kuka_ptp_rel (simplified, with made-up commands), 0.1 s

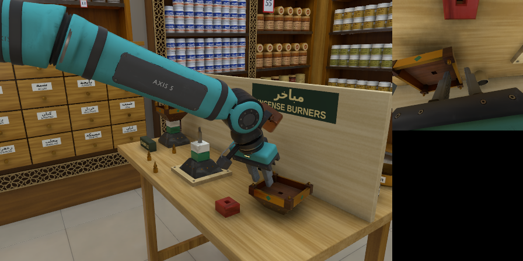R joints 22 3 111 14 41 -28, 719 -223 63, 45 -1 -89, 3 100 0, 30. Camera 110 -587 395, 68 68 -27, 70 -72 -3

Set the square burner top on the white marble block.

; hold
